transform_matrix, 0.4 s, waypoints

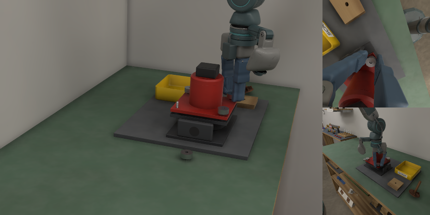R 532 36 87, -1 0 -100, -88 48 0, 24. Camera 40 1086 488, 53 -77 -36, -82 -58 4
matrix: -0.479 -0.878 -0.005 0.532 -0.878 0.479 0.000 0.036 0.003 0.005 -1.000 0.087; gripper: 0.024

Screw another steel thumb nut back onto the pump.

matrix: -0.918 -0.396 -0.001 0.534 -0.396 0.918 -0.004 0.046 0.003 -0.004 -1.000 0.087; gripper: 0.034
